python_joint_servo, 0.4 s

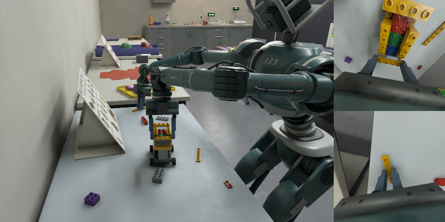R joints 83 64 -99 60 -79 67 -34, 522 -523 16, 16 9 -98, -47 88 0, 14. L joints 98 10 -101 79 89 -99 -30, 497 66 120, 5 34 -94, -99 13 0, 62. Torso joints 300. Base. Camera 642 894 533, -18 -92 -36, -98 19 0
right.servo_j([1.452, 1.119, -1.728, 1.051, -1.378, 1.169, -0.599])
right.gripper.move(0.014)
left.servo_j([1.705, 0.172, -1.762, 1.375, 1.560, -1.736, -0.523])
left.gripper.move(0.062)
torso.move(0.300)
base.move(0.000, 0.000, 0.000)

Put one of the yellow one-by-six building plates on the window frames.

right.servo_j([1.450, 1.118, -1.728, 1.049, -1.377, 1.167, -0.600])
right.gripper.move(0.000)
left.servo_j([1.706, 0.172, -1.761, 1.377, 1.560, -1.737, -0.520])
left.gripper.move(0.077)
